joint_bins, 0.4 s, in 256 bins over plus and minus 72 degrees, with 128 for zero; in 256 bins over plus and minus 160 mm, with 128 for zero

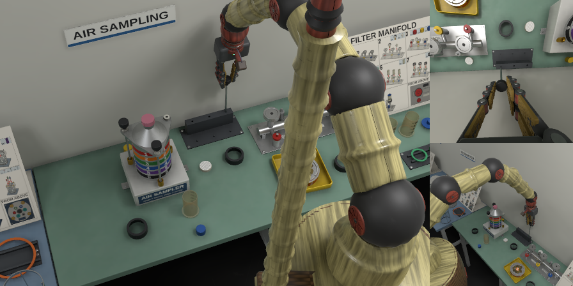R joints -19 54 21 62 0 33 -1, 768 256 216, 17 6 -98, -34 94 0, 26. Torso joints 464. Base. Camera -508 321 1500, 62 -1 -78, -2 -100 1

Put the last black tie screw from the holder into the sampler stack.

128 121 127 131 128 133 128 32 128 128 128 128
